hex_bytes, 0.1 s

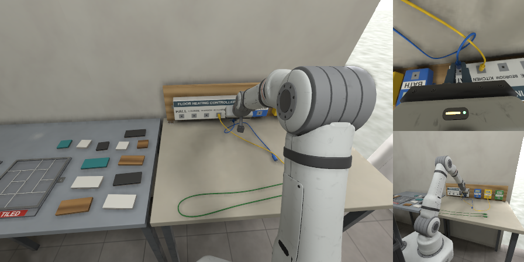R 182 492 681, -1 79 61, -100 0 -1, 13. Base. Head 14 40. Camera 558, 0 64 77, 100 0 0

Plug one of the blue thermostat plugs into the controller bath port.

7F67F980C7F280B7D9FFF800800800800800
